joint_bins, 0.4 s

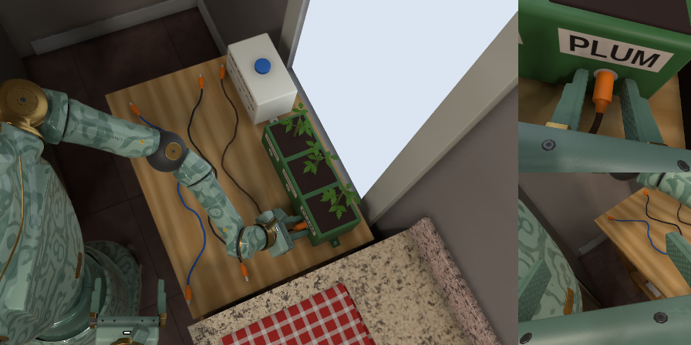R joints 23 37 -14 139 -102 86 -49, 295 -68 345, -11 95 -30, 98 6 -16, 110. L joints 70 4 -108 45 35 -72 -49, 680 161 49, 76 38 -53, 44 -90 -1, 32. Torso joints 361. Base. Camera 458 -247 1460, 7 36 -93, 100 4 9

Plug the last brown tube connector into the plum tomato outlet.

129 128 128 128 128 128 129 255 138 161 133 192 136 93 143 74 128 128 128 128
